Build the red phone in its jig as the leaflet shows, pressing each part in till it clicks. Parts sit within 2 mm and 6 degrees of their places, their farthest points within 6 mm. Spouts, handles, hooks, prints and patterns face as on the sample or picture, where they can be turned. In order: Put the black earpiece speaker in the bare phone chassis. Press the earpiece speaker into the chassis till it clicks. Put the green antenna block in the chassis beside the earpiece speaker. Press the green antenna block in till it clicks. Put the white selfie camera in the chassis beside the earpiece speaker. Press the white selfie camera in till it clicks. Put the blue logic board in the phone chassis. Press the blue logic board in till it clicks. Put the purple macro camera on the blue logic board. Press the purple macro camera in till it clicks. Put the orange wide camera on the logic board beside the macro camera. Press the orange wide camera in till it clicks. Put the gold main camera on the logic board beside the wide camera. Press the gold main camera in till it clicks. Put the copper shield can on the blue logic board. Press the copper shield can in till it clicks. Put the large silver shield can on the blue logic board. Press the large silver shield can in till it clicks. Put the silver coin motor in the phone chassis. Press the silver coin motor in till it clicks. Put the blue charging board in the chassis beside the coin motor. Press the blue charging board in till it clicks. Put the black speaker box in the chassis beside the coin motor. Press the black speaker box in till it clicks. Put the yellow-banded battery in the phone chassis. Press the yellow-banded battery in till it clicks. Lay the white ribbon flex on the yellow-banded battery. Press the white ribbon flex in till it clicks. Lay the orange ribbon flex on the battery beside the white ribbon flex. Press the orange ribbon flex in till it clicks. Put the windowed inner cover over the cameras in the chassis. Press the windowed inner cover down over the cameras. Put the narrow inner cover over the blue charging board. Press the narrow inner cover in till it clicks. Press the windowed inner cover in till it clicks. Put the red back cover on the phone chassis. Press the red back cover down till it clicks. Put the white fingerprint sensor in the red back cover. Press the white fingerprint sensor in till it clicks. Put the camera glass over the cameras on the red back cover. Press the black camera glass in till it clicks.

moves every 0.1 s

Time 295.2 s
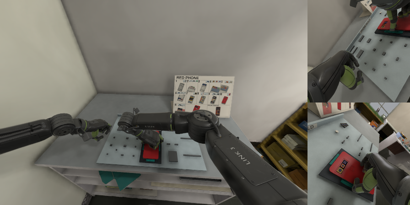C537 R499633329500600500600500496027t516518606i516576607m506543574r490540566l479539560e542569308 L434623331500600500452500412006t517468607i518439608m506457575r490460567l479461560e372554256

R501509499i500500501
R501512499t501499500
R501513499
Ri500499502
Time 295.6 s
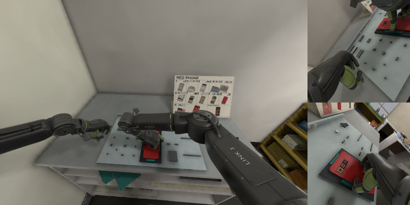C537 R499634330500600501600500496027t515518606i516577606m506543574r490540566l479539560e542569309 L434623332500600500452500412006t517468607i518439608m506457575r490460567l479461560e372554257

R501513499
Rt502498501
Ri500499503
Rt502497501
Ri500498503
R501515499t502497501
R501517499
Ri500499503
hold
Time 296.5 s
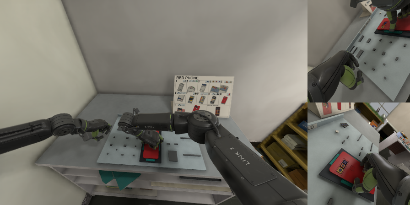C537 R499634330500600501600500496027t516518606i516577607m506543574r490540566l479539560e542569309 L434623332500600500452500412006t517468607i518439608m506457575r490460567l479461560e372554257

hold
R501509499t502497502i499499504
R501502499t502495502i499500504
R500500499t502495502i499502504
R500499499
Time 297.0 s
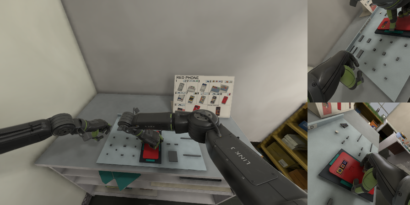C537 R499633329500600500600500496030t517514608i516576609m506543574r490540566l479539560e542568308 L434623331500600500452500412006t517468607i518439608m506457575r490460567l479461560e372554256

R500496499i499503501
R502493499t499505499i500498500
R505491503500497500500t499513498i501491498
R509491508500495500500
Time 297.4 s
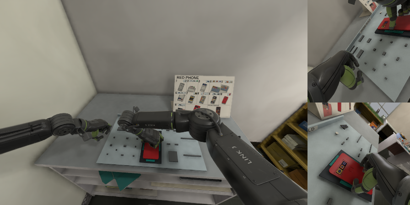C537 R500630329500600500600500498026t517518608i516574610m506543574r490540566l479539560e543567308 L434623331500600500452500412006t517468607i518439608m506457575r490460567l479461560e373554256

R515493513500493501500t500509499i501493498
R520495519500492500500t501507500i501494499
R525496525500491500500t501505500i501494500
R528497529500491500500t501505500i501495500e519496502
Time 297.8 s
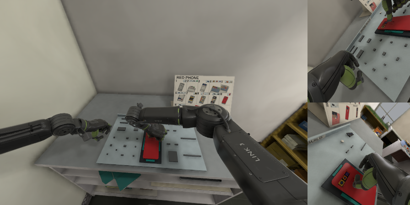C537 R507628338500600499600500510011t517529607i518565608m506543574r490540566l479539560e550563310 L434623331500600500452500412006t517468607i518439608m506457575r490460567l479461560e372554256

R530498531500492500500t500500498i501494497m500500499r500500499l500500499e520494501
R530500530500492500500t500499500i500499500m500500501r500501500l501500500e517492501
R530501530501491500500t499500500m500500501r500500501
R529501530501491500500t500504499i500495499m500500499r500500499l500500499
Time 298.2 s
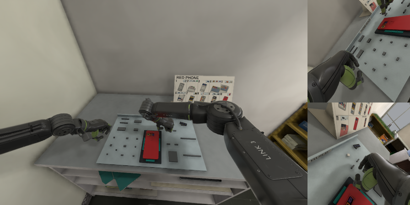C537 R519629352500600499597500523008t517530606i518562608m506543575r490541566l479539560e558560310 L434623331500600500453500412006t517468607i518439608m506457575r490460567l479461560e372554256

R526502527500491500500t500502500i500501500m500501500r500499500l499500500
R523503524500491500500i500501500l499500500
R518504518501492500500m500500501r500500501l500500501
R513504512501493500500
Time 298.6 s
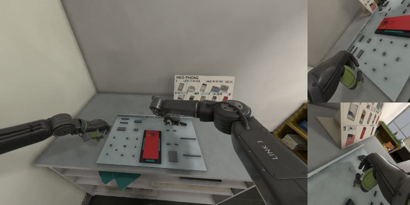C537 R529630363500600499594500535006t517532606i518562608m506544574r490540566l478539560e563560310 L434623331500600500452500412006t517468607i518439608m506457575r490460567l479461560e372554256

R508503506501495500500l501500500
R504502502501497500500
hold
hold
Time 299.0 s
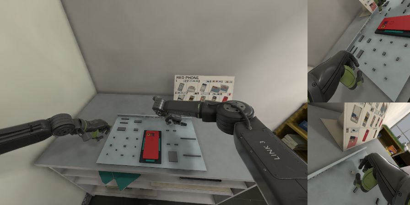C537 R531632365500600500592500540006t517532606i518562608m506544575r490540566l479539560e565560310 L434623331500600500452500412006t517468607i518439608m506457575r490460567l479461560e372554256

hold
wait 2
R500502501500497501500
R499506503500493501500
R500507503500492500500
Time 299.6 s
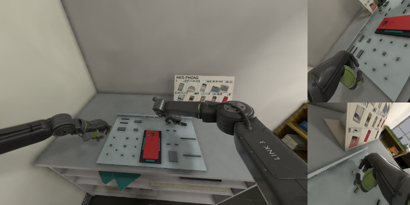C537 R530633366500600500590500545006t517532606i518562608m506544575r490540566l479539560e566561310 L434623331500600500452500412006t517468607i518439608m506457575r490460567l479461560e372554256

R500507503500492500500
R500506501
R501506500
R501504500
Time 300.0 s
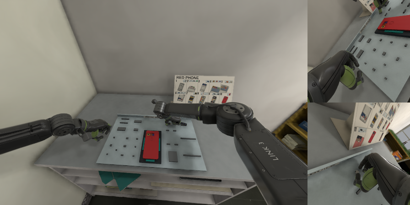C537 R530636367500600499586500551006t517532606i518562608m506544575r490540566l479539560e566562310 L434623331500600500452500412006t517468607i518439608m506457575r490460567l479461560e372554256

R501502499
hold
hold
Rt500505500i500495500
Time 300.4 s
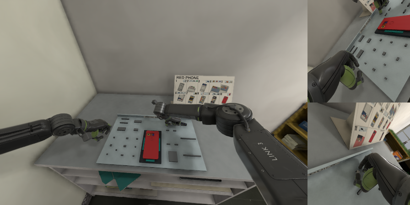C537 R530637367500600500586500551006t517532606i518562608m506544575r490540566l479539560e566562310 L434623331500600500452500412006t517468607i518439608m506457575r490460567l479461560e372554256

hold
hold
Ri501495500
Rt500499499i500498499m500500499r500500499l500500499
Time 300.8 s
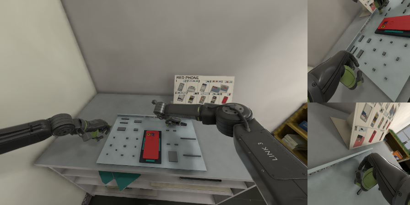C537 R530637367500600500586500551001t517535607i518558609m506543574r490540566l479539560e566562310 L434623331500600500452500412006t517468607i518439608m506457575r490460567l479461560e372554256

Rm500500497r500500497l500500498
Rt500502498i500497498l500500497
Rm500500497r500500497
Rm500500497r500501498l500501498
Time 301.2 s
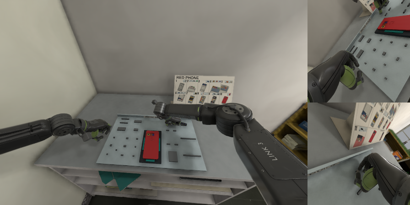C537 R530637367500600500586500551001t517534606i518557608m506543571r490540563l479539557e566562310 L434623331500600500452500412006t517468607i518439608m506457575r490460567l479461560e372554256

Rr500501498l500501498
Rm500500498
Rr500501499
R500498499
R500496499
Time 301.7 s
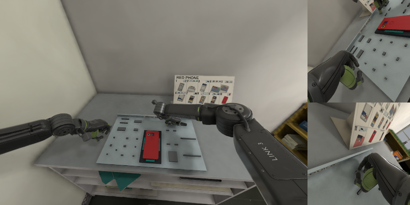C537 R530637367500600500586500551001t517534606i518557608m506544569r490541561l478540555e566562310 L434623331500600500452500412006t517468607i518439608m506457575r490460567l479461560e372554256

R501493499
R501491499500499500500
R499490497500494500500
R496489494500489500500
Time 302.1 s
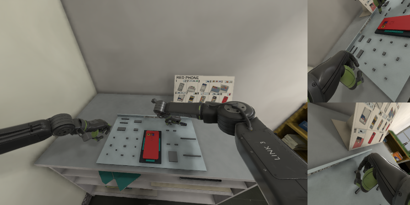C537 R530634366500600499584500554001t517534606i518557608m506544569r490541561l478540555e567560310 L434623331500600500452500412006t517468607i518439608m506457575r490460567l479461560e372554255

R490489488500485500500
R484489483500482500500
R479491477500481500500
R474493473500481501500
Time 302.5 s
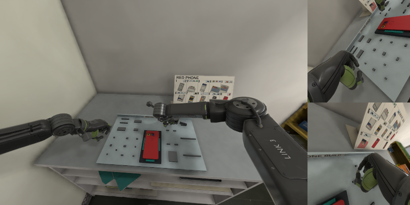C537 R523630360500600499568500573001t517534606i518557608m506544569r490541561l478540555e571555310 L434623331500600500452500412006t517468607i518439608m506457575r490460567l479461560e372554256

R472495471500481501500
R472496471500481500500
R472497471500481500500
R472498472500481501500
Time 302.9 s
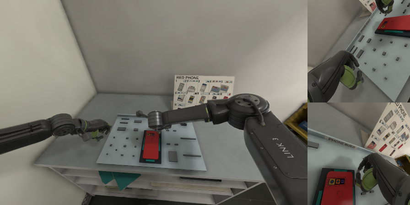C537 R511628347500600500544500590001t517534606i518557608m506544569r490541561l478540555e570553310 L434623331500600500452500412006t517468607i518439608m506457575r490460567l479461560e372554256

R475500474500481501500
R478501477500482500500
R483501482500483500500
R488502487500485500500
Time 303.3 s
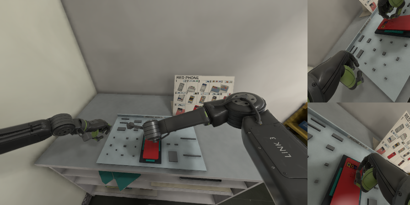C537 R501629338500600500518500598001t517534606i518557608m506544569r490541561l478540555e568552310 L434623331500600500452500412006t517468607i518439608m506457575r490460567l479461560e372554256

R494502493500489500500
R498501497500493501500
hold
R501499499500499500500
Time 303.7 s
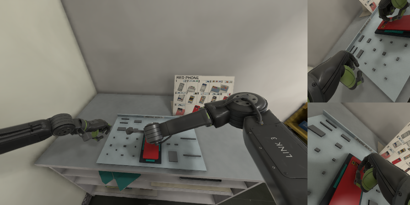C537 R499630336499600500506500600001t517534606i518557608m506544569r490541561l478540555e569552310 L434623331500600500452500412006t517468607i518439608m506457575r490460567l479461560e372554256

R501499499
hold
hold
R502502499
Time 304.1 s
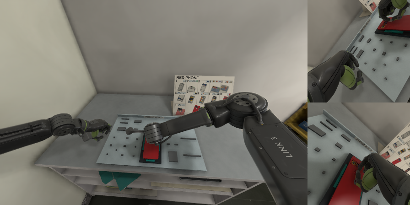C537 R499630336500600500506500600001t517534606i518557608m506544569r490541561l478540555e569552310 L434623331500600500452500412006t517468607i518439608m506457575r490460567l479461560e372554256

R502504499500501500500
R501505499
R501504499
R501503499
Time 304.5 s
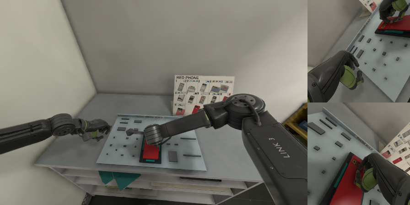C537 R499632336500600500507500600001t517534606i518557608m506544569r490541561l478540555e569553310 L434623331500600500452500412006t517468607i518439608m506457575r490460567l479461560e372554256

R501502499
hold
Rt501502499
Rt500501500i500499500
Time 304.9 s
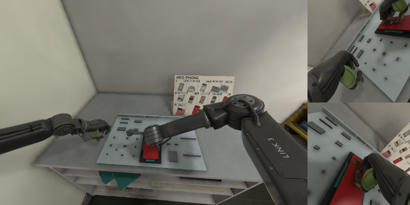C537 R499633336500600500507500600001t518534606i518557608m506544569r490541561l478540555e569554310 L434623331500600500452500412006t517468607i518439608m506457575r490460567l479461560e372554256

R501499498t500499500i500501500
Rt500497500i500503500
hold
R500498499t500499500i500503500
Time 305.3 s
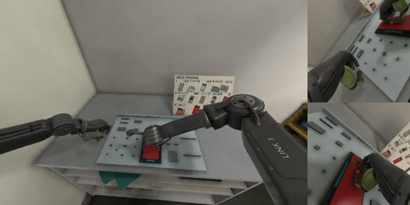C537 R500633335500600500507500600005t517532606i518560608m506544569r490541561l478540555e569554310 L434623331500600500452500412006t517468607i518439608m506457575r490460567l479461560e372554256

R501496499m500500503r500500502l500500502
R503493498t500501500m500500504l501499503
R505491497m500500504
R504493497m500500503r500500502l500499502
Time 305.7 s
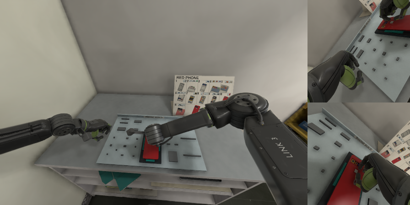C537 R501630335500600500507500600005t517533606i518561608m506543572r490541563l479539558e570552310 L434623331500600500452500412006t517468607i518439608m506457575r490460567l479461560e372554256

Rl500500502
hold
Rr500499501
Rt500505500i500495500r500499502
R500500499
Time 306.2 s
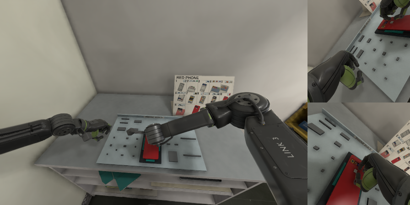C537 R501630335500600500507500600001t517535606i518559608m506543574r490540566l479539560e570552310 L434623331500600500452500412006t517468607i518439608m506457575r490460567l479461560e372554256

R500501500i500495500
R500501501i501495500
R499501501i501495500
R499501500t500501500i501495499
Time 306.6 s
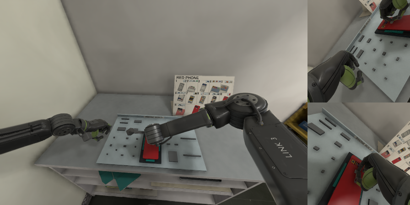C537 R500631335500600500507500600000t517538606i519553608m507543574r490540566l479539560e569553310 L434623331500600500452500412006t517468607i518439608m506457575r490460567l479461560e372554256

R499501500t500502500
R500501500t500504500
R500501500t500504500i500499500
R500501500t500502500
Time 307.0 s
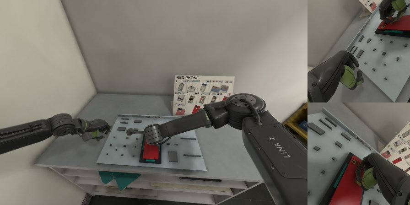C537 R499632336500600500507500600000t517540607i519552608m507543574r490540566l479539560e569553310 L434623331500600500452500412006t517468607i518439608m506457575r490460567l479461560e372554256

R500501499t500502498i500497498m500500499r500500499l500500499
R501502499m500500497r500500497l500500497
R501504499t501507495i501492495
R501506499t502513492i503488492m500500497r500500497
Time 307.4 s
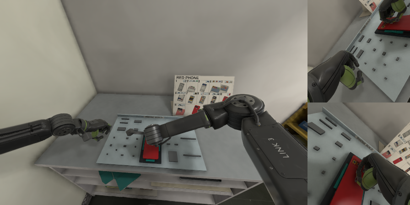C537 R499633336500600500507500600000t517540605i521550606m507543571r491540564l479539557e568554310 L434623331500600500452500412006t517468607i518439608m506457575r490460567l479461560e372554256

R501510498t502515491i502486491m500500497r500500497l501501498
R501513498t503514492i501487492m500500497l501501498
R502517498m500500497r499500497l501501498
R502518498m500500497r499500497l500500498
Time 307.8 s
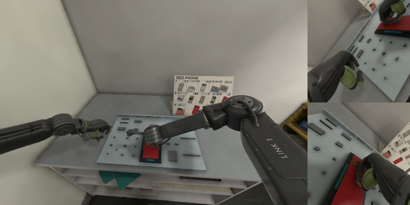C537 R499634338499600501507499600000t516540604i520550605m507543567r490540560l479540555e568555311 L433623332500600500452500412006t517468607i518439608m506457575r490460567l479461560e372554257

R502520497m500500497l500500498
Rm500500497r500501497l500500498
Ri502488494l500501498
Rm500501498
Rr500501499l500501499
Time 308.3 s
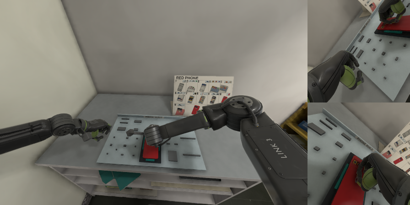C537 R499634338499600502507498600000t516540603i520550605m507544564r490541557l478541552e568555311 L433623332500600500452500412006t517468607i518439608m506457575r490460567l479461560e372554257

R502518497t501501503i499501503m500500510r500499509l501498508
R503509497
R503500497t501492503i498512503m500500506r500499505l500499504
R503497498t502489503i498513503m499500502r500500502l500500502
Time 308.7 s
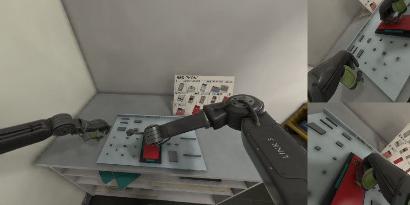C537 R499633336500600500507500600000t517537605i519555606m507544572r490540565l479539558e569554310 L434623331500600500453500412006t517468607i518439608m506457575r490460567l479461560e372554256

R502496499t501489502i498514502m499500502
R501493499t501492501
R502490499t500497500i500502500
R507490501500501500500t500500499i500499500
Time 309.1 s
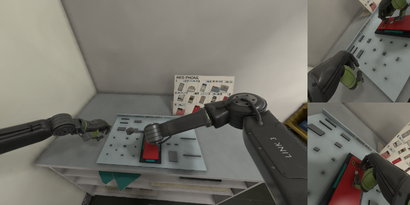C537 R500630336500600500507500600011t518528606i518565608m506543574r490540566l479539560e569553310 L434623331500600500452500412006t517468607i518439608m506457575r490460567l479461560e372554256

R512492505500503500500t500501500
R520494510500504500500t500501500
R528495514500505500500
R535497517500505500500
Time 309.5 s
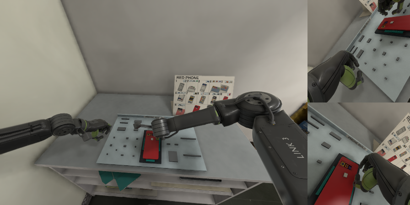C537 R509628341500600499513501599010t518529606i518565608m506543574r490540566l479539560e575550309 L434623331500600500452500412006t517468607i518439608m506457575r490460567l479461560e372554256

R540498519500505500500
R542498520500505500500 L501499499
R542499521501505500500
R541500521501504500500
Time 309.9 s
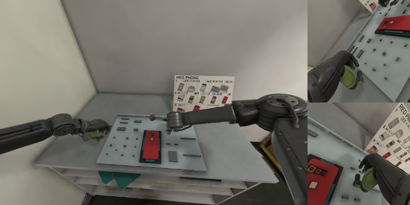C537 R527628351500600500521500598010t518529606i518565608m506543574r490540566l479539560e588550305 L434623331500600500452500412006t517468607i518439608m506457575r490460567l479461560e372554256

R541501521500504499500
R542501521500505499500
R541502520500505500500
R537503518500505500500
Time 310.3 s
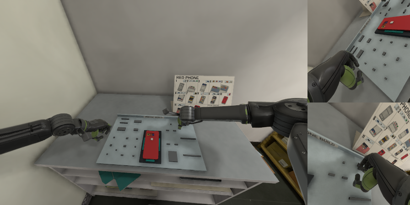C537 R544629361500600499527501596010t518529606i518565608m506543574r490540566l479539560e597550300 L433623331500600500452500412006t517468607i518439608m506457575r490460567l479461560e372554256

R532504516500505500500
R525504512501505500500
R519504508501504500500
R511503504500503500500
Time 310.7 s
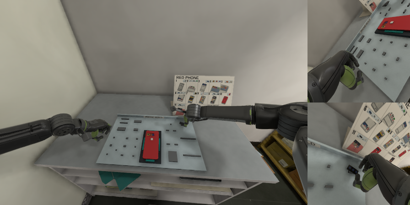C537 R554631366500600499534501594010t518529606i518565608m506543574r490540566l479539560e600552298 L433623331500600500452500412006t517468607i518439608m506457575r490460567l479461560e372554256

R504501501
R501500500
hold
hold
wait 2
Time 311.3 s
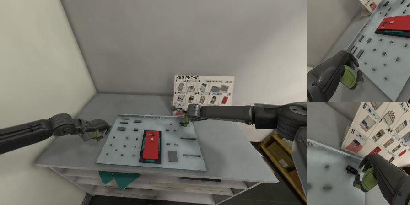C537 R554632366500600499534501594010t518529606i518565608m506543574r490540566l479539560e600552299 L433623331500600500453500412006t517468607i518439608m506457575r490460567l479461560e372554256

R497502501501506500500t500499500i500501500
R494506502501511500500
R493508503501512500500
R495507503500512500500
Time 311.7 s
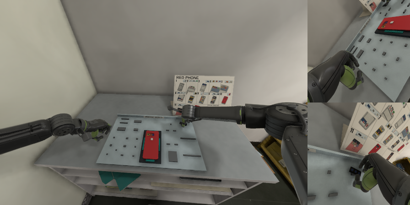C537 R552635368500600500548500588011t518528606i518566608m506543574r490540566l479539560e596554301 L433623331500600500452500412006t517468607i518439608m506457575r490460567l479461560e372554256

R497507502500508500500
R500505500
R501504499
R501502499
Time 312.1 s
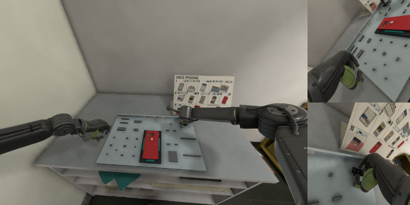C537 R551637368500600500552500585011t518528606i518566608m506543574r490540566l479539560e593557303 L433623331500600500452500412006t517468607i518439608m506457575r490460567l479461560e372554256

R501501499
hold
hold
Rt500505500i501495499
hold
